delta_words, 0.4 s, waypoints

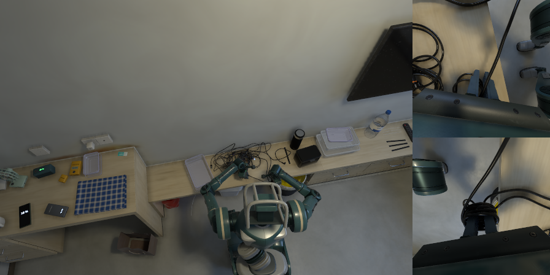R 375 1953 728, 11 99 -7, -29 10 95, 14. L 178 1979 795, 33 94 -10, -29 0 -96, 11. Base. Camera 1998, -6 86 50, 100 7 0

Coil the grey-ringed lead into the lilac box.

R left 72 up 22 near 106 tipnear 31 ccw 3 tipleft 18 close 14 L down 2 away 1 cw 4 open 1 B500500500
